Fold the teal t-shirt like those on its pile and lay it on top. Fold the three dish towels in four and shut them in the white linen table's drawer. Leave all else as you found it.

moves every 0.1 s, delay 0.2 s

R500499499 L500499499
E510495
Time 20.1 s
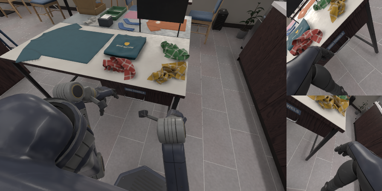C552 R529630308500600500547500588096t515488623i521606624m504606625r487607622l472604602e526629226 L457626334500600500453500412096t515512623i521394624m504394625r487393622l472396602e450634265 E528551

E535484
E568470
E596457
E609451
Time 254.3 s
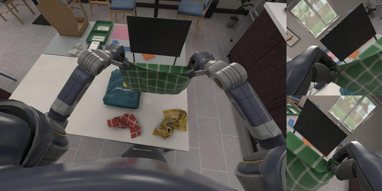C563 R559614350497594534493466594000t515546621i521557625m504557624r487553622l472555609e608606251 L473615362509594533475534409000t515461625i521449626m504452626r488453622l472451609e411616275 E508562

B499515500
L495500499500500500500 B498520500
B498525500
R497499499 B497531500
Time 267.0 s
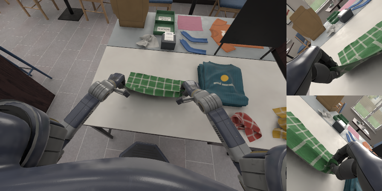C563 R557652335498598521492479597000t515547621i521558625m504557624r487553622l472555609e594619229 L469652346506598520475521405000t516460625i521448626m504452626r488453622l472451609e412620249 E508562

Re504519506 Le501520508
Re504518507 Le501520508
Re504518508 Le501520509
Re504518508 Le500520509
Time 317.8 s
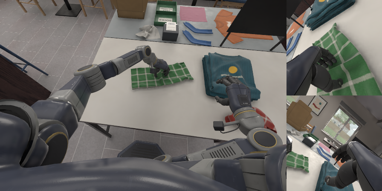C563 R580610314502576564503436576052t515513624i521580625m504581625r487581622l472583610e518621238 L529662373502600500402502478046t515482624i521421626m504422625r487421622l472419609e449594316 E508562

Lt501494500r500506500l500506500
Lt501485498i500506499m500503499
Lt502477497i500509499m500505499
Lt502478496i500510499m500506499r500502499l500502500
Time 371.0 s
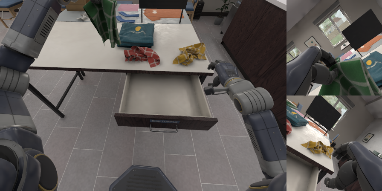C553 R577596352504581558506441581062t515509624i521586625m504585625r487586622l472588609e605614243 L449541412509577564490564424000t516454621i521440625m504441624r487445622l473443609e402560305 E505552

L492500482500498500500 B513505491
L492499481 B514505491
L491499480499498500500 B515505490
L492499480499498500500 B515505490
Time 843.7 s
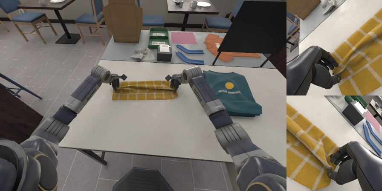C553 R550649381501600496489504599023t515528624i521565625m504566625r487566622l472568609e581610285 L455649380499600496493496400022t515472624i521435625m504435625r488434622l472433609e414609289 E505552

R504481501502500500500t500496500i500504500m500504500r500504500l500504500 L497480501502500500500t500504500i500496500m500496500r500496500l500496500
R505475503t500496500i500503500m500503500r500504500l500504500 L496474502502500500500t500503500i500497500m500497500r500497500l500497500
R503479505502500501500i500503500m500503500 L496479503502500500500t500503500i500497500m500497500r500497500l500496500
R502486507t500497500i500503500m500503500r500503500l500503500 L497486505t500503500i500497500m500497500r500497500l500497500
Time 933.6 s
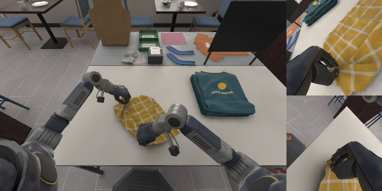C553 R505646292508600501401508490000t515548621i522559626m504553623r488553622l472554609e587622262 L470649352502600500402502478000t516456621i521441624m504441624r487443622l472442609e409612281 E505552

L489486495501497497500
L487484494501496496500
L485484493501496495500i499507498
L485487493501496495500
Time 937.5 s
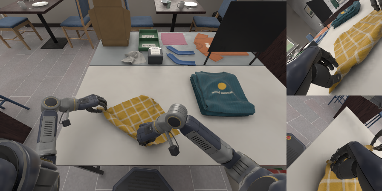C553 R505646293508600501401508490000t515548621i522559626m504553623r488553622l472554609e587622262 L442646337533593517418537456017t515469625i521437625m504437625r487437622l472435609e417627247 E505552

Lt500500499i500499500m501500500r500500499l501500500
L500498499t500504500i500496500m500497500r500496500l501496500
hold
L501499499501500500500m500497500l500497500
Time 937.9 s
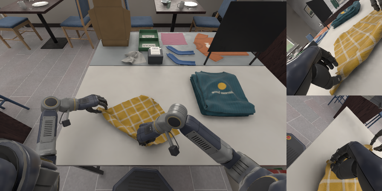C553 R505646293508600501401508490000t515548621i522559626m504553623r488553622l472554609e587622262 L442646337533593517418537456024t515472624i521434625m504434625r487433622l472432609e417627247 E505552

L501499499t500501500i500499500m500499500r501500500
L500498499t500504500i500496500m500496500r500497500l500496500
L498497498499500501500t501500500i500499500m500499500r499500500l500499500
L493496497499500502500t500506500i500494500m500493500r500493500l500494500
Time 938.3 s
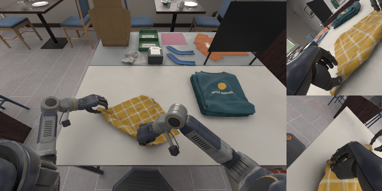C553 R505646293508600501401508490000t515548621i522559626m504553623r488553622l472554609e587622262 L442646337533593518418538456030t515476624i521430625m504431626r488430622l473428609e417627247 E505552

L488494495499500503500t500501500i500499500m500498500r500498500l500499500
L485491494498500503500t500508500i500492500m500492500r500492500l500492500
L486489495498500503500t500502500i500498500m500498500r500498500l500498500e485492500
L489487497498500504500t500507500i500494500m500494500r500494500l500494500
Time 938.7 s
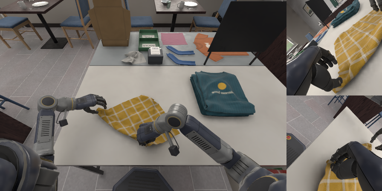C553 R505646292508600501401508490000t515548621i522559626m504553623r488553622l472554609e587622262 L439644336531594517417535455039t515480624i521426626m504425626r488425622l473423609e415626247 E505552

L493486499498500505500t500501500i500501500m500500499r500500499l500499500
L496483502497500505500t500505500i500496500m500496500r500496500l500496500
L497480504497500506500t500501500i500500499m500501500r501500500l500500499
L498478506497500506500t500504500i500496500m500496500r500496500l500497500
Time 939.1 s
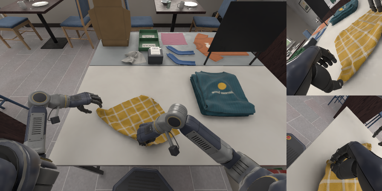C553 R505646293508600501401508490000t515548621i522559626m504553623r488553622l472554609e588622262 L434639335525596514416528454049t515485624i521421626m504421625r487420622l473418610e409622248 E505552

L498476507497500506500t500501500i500499500m500499500r500499500l500499500
L499477507497500505500t500502500i500497500m500497500r500497500l500497500
L501481507498500504500
L501488504r500499500
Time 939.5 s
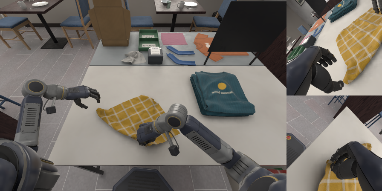C553 R505646293508600501401508490000t515548621i522559626m504553623r488553622l472554609e588622262 L432630337516598509414518453054t515488624i521419625m504418625r488418621l472416609e401616255 E505552

L501494501t500501500
hold
hold
hold
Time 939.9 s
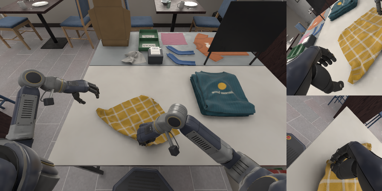C553 R505646292508600501401508490000t515548621i522559626m504553623r488553622l472554609e587622262 L431624340513599507413514453056t515489625i521417625m504417625r488417622l472414609e398612259 E505552

hold
hold
L501500498
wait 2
L502500499
L508500502500500501500
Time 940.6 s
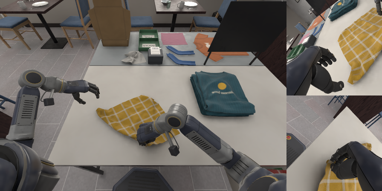C553 R505646292508600501401508490000t515548621i522559626m504553623r488553622l472554609e588622262 L432625339513599507413514453057t515489625i521417625m504417625r488417622l472414609e398612259 E505552

L516500504499500502500
L524501507499499502500e500497511
L530503508499499503500
L531505508499499503500
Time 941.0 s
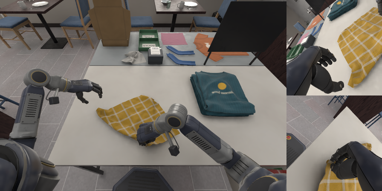C553 R505646292508600501401508490000t515548621i522559626m504553623r488553622l472554609e588622262 L435625341511599506413513453057t515489625i521417625m504417625r488417622l472414609e398612261 E505552

L530507508499499503500
L528509507499500503500
L526509507499500502500
L524511506499499502500
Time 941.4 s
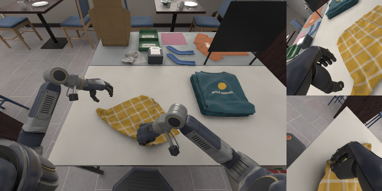C553 R505646292508600501401508490000t515548621i522559626m504553623r488553622l472554609e587622262 L449628345506600503413507451057t515489625i521417625m504417625r488417622l472414609e400612267 E505552

L523512505499499502500
L521515504e506501508
L519519504500500501500
L517523503500500501500
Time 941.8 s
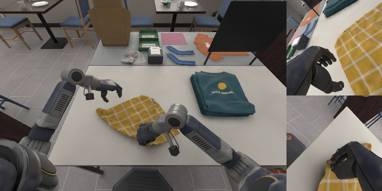C553 R505646292508600501401508490000t515548621i522559626m504553623r488553622l472554609e587622262 L459633348503600501413503450057t515489625i521417625m504417625r488417622l472414609e403612272 E505552

L515525503
L512522502
L508516500500500501500
L504508500
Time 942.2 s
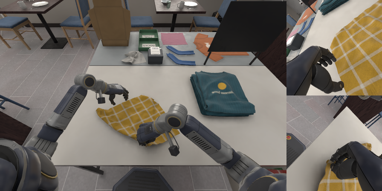C553 R505646292508600501401508490000t515548621i522559626m504553623r488553622l472554609e587622262 L466643350502600501413502450057t515489625i521417625m504417625r488417622l472414609e407615274 E505552

hold
hold
hold
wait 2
L500499499
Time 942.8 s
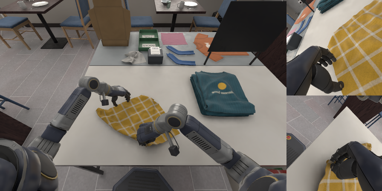C553 R505646292508600501401508490000t515548621i522559626m504553623r488553622l472554609e587622262 L468647350501600501413501450057t515489625i521417625m504417625r488417622l472414609e409616274 E505552

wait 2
L500501499
L500504499
L501508499
L501510498
L501511498
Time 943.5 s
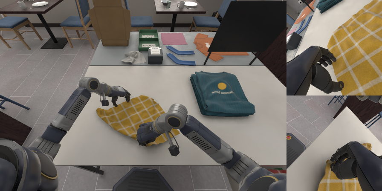C553 R505646292508600501401508490000t515548621i522559626m504553623r488553622l472554609e587622262 L468648350501600501413501450057t515489625i521417625m504417625r488417622l472414609e409616273 E505552

L500511498
L500509498
L500506499
hold
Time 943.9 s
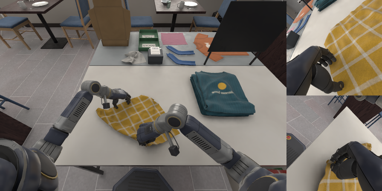C553 R505646292508600501401508490000t515548621i522559626m504553623r488553622l472554609e587622262 L468654350501600501413501450057t515489625i521417625m504417625r488417622l472414609e410618272 E505552

hold
hold
L500503499t501496500i500502500m500501500r500506500l500507500
Lt501488499i500506500m500503499
Lt501480497i500510499m500505499
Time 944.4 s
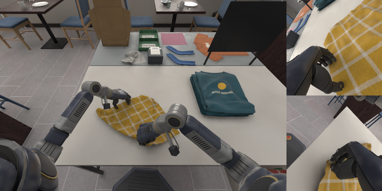C553 R504646293508600501401508490000t515548621i522559626m504553623r488553622l472554609e587622262 L468654350501600501413501450057t515490624i521417625m504417625r488417622l472415609e411618272 E505552

Lt501480497i500510499m500506499r500503500l500502500
Lt501485498i500509499m500506500r500505500l500504500
Lt500496500m500506500r500507500l500506500
Lt500502501i500503500r500507500l500507500
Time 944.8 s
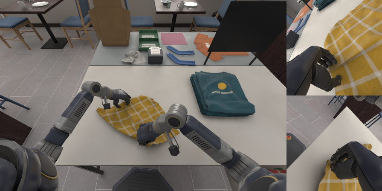C553 R505646293508600501401508490000t515548621i522559626m504553623r488553622l472554609e587622262 L468654350501600501413502450031t516471622i521427624m504423624r488423622l472422609e411618271 E505552

Lt500504502i500501501m500503501r500506500l500506500
Lt500504502
Lt500506502i500498501m500500501r500499500l500499500
Lt500510502i500495501m500497501r500494500l500494500
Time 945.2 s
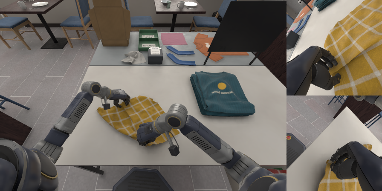C553 R505646293508600501401508490000t515548621i522559626m504553623r488553622l472554609e587622262 L468654350502600501413502450025t516469623i521431625m504428624r488432622l472430609e411619271 E505552

Lt499513501i500493500m500495500r500491500l500491500
Lt499513501i500493500m500495500
Lt500512501i500495500m500496500
Lt500511501i500498500
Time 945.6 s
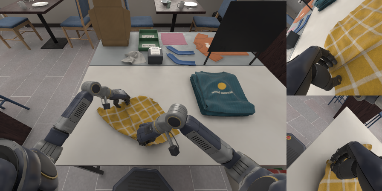C553 R504646293508600501401508490000t515548621i522559626m504553623r488553622l472554609e587622262 L468654350502600501413502450035t515476624i521426625m504425625r488425622l472423609e411618271 E505552

Lt500510501m500499500
Lt500504500i500503500m500502500r500502500l500501500
Lt501493500m500501500r500505500l500504500
Lt501484498i500506500m500503500
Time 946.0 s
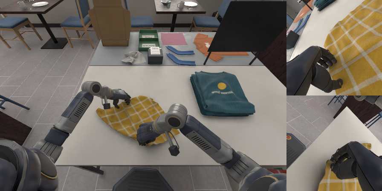C553 R504646293508600501401508490000t515548621i522559626m504553623r488553622l472554609e587622262 L468654350501600501413501450046t514483624i521423625m504423625r488423622l472421609e411618272 E505552

Lt502477495i500509498m500504499
Lt502479495i500509498m500505499r500502500l500503500
Lt501489497m500505499r500503500l500504500
Lt499516504i500495502m500499502r500499500l500499500
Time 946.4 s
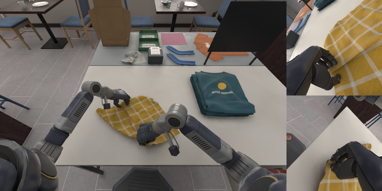C553 R505646293508600501401508490000t515548621i522559626m504553623r488553622l472554609e587622262 L468654350501600501413502450022t516466621i521430624m504427624r488428622l472425609e411618272 E505552

Li500492502
Lt499514503i500493502m500499502r500499500l500499500
Lt499506501
Lt500501501i500502501m500502501r500503500l500504500
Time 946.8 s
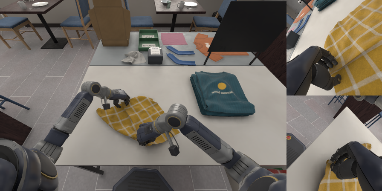C553 R505646293508600501401508490000t515548621i522559626m504553623r488553622l472554609e587622262 L468654350502600501413502450030t515473623i521428625m504429625r488428622l472425609e411619271 E505552

Lt500495500i500503500m500501500r500505500l500505500
Lt501486497i500508498m500504499r500505500l501505500
Lt502480495i500511497m500506498r500505500l501504500
Ll500503500
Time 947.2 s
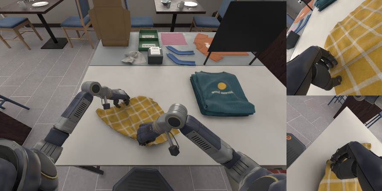C553 R504646293508600501401508490000t515548621i522559626m504553623r488553622l472554609e587622262 L468654350502600501413502450028t515473624i521429626m504430625r488432622l472430609e411618271 E505552

Lt501490497i500507499m500504500r500503500l500503500
Lm500503500r500503500l500503500
Lt500496499i499505499m500503500r500503500l500503500
Lt500495499m500503500r500503500l500503500
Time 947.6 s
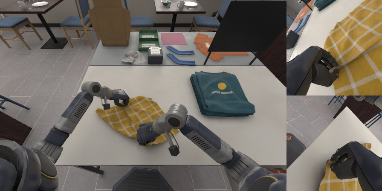C553 R505646292508600501401508490000t515548621i522559626m504553623r488553622l472554609e587622262 L468654350502600501413502450003t517456619i521439623m504437623r488436622l472434609e411619271 E505552

Lt500494498i500506499m500503500l500503500
Lt500493498m500503500r500502500
Li500507498m500503499r500502500l500502500
Lt500492497m500504499r500503500l500502500
Lt500491497i499508498l500502500
hold
Ll500501500
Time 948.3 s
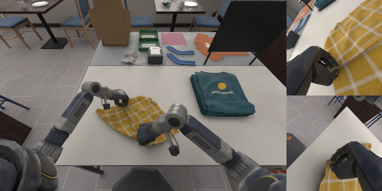C553 R505646293508600501401508490000t515548621i522559626m504553623r488553622l472554609e587622262 L468654350502600501413502450000t517455620i521440624m504440624r488442622l472439609e411619271 E505552

Lt501490496i500509497m500504499r500501500l500502500
hold
Lr500502500
Lm501504499
hold
Li500510497
Lm500504499
L500501499l500501500
R499498499 L500497499500500500500t500489496
R499496498 L500491500t500489495m500505498
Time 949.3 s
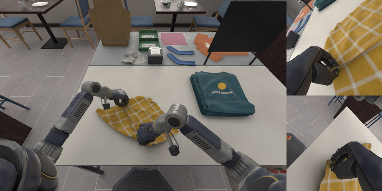C553 R505646293508600501401508490000t515548621i522559626m504553623r488553622l472554609e587622262 L468654350502600501413502450000t517455621i521440625m504441624r488444622l472442609e411618271 E505552

R499494498500500501500 L500483502t500489495i499510497r500501500e494491509
R499492498500500502500 L502477503l500501500
R499490498500500502500 L503476503501501499500t500488495
R500490498500500502500 L504476504
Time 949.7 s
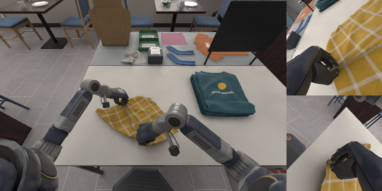C553 R504644292507600501401507491000t515548621i522559626m504553623r488553622l472554609e587622262 L468650351502600501413502450000t517455621i521441625m504442625r488445622l472443609e410617273 E505552

R500489498500500502500 L504477505500501499500i499510496m500505498r500501500
R501487499 L505478504500502500500i499511496
R502485499 L507479504500503500500
R502484499 L509479505500504500500
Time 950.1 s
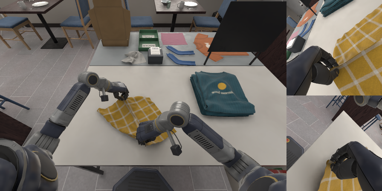C553 R504640292504600501401504491000t515548621i522559626m504553623r488553622l472554609e587621263 L469640353503600502413503452000t517455621i521441625m504442625r488446622l472444609e408613278 E505552

R503482500 L511479506500505500500
R504481500 L512479506500505500500
R505480499 L514480506500504500500e502484520
R505479499 L516481506500504499500
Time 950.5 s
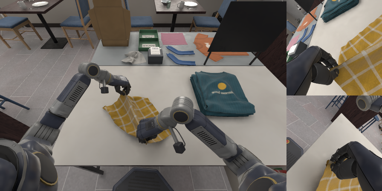C553 R505633292504600501401504491000t515548621i522559626m504552623r488553622l472554609e588619268 L473631355503600501410503457000t516455621i520441625m504442625r488446622l472444609e408608286 E505552

R505479500 L516482506500504500500
R506480500e505488514 L517482506501504500500
R507481500 L517482505501504500500
R507481500 L517483505500505500500
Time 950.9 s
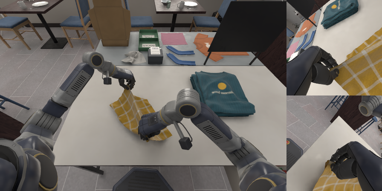C553 R507624292504600501401504491000t515548621i522559626m504552623r488553622l472554609e588615274 L480623358503600501407503463000t516455621i520441625m504442625r488446622l472444609e410601294 E505552

R506483500 L517484505500505500500
R506485500 L517485505500504500500
R507486500 L517486505500503500500
R508487500500501500500 L517486505501504500500
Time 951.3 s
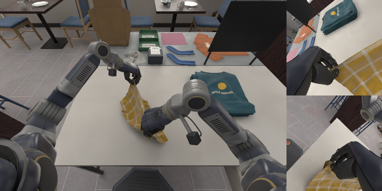C553 R509616293504600501401504491000t515548621i522559626m504552623r488553622l472554609e590610279 L487615361503600501405503470000t517455621i520441625m504442625r488446622l472444609e414595302 E505552

R508487500 L518487505501504500500
R509487500 L518487504500504499500
R509488500 L519487504500504499500
R509488501e512486503 L519487504501504500500e515484512
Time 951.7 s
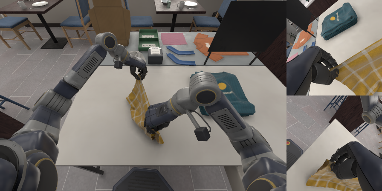C553 R512610294503600501400503492000t515548621i522559626m504552623r488553622l472554609e592607281 L495610364503600501403503475000t517455621i520441625m504442625r488446622l472444609e420590308 E505552

R510488501499501500500e518481502 L520487504501504500500
R511489501e514486500 L521488504500504500500
R512489501e509492499 L521489504500504500500
R512489501e508493499 L521489504501503500500
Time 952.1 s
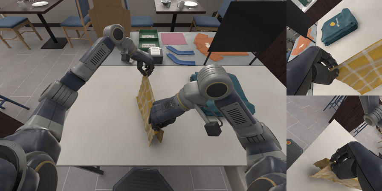C553 R517604294503600500400503492000t514548621i522559626m504552623r488553622l472554609e597601282 L504604366504600501402504482000t517455621i520441625m504442625r488446622l472444609e426584313 E505552

R512490501500501500500e512489498 L521490504501503500500
R512491502e516485496 L522490504500504500500
R513491502e513488495 L523490504500504500500
R513492501e508494495 L522492503501504500500
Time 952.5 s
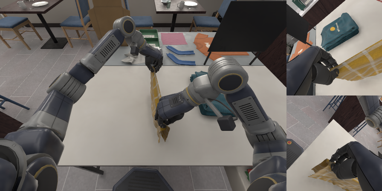C553 R521600295503600500400503493000t514548621i522559626m504552623r488553622l472554609e601597281 L512600367503600500401503487000t517455621i520441625m504442625r488446622l472444609e435578317 E505552

R511494501e508494495 L517494502501503499500
R507496500e508493495 L512495501500502499500
R503498499 L506497501500501500500
hold
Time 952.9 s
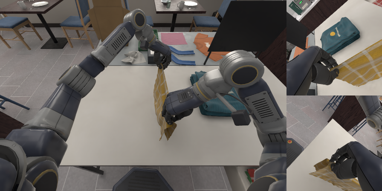C553 R527596297503600500400503493000t514548621i522559626m504552623r488553622l472554609e606593279 L523596369504600500400504493000t517455621i520441625m504442625r488446622l472444609e444573319 E505552

hold
hold
hold
hold
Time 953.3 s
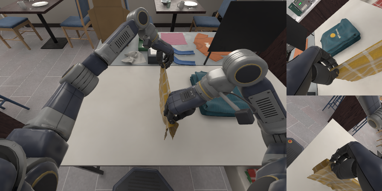C553 R529596297503600500400503494000t514548621i522559626m504552623r488553622l472554609e607592278 L525596370504600500400504495000t517455621i520441625m504442625r488446622l472444609e446572320 E505552

hold
hold
hold
hold
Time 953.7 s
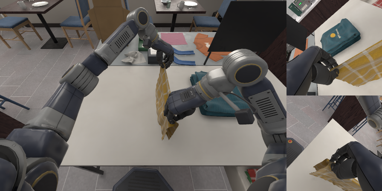C553 R529596297503600500400503494000t514548621i522559626m504552623r488553622l472554609e607592278 L525596370504600500400504495000t517455621i520441625m504442625r488446622l472444609e446572320 E505552

hold
hold
hold
hold
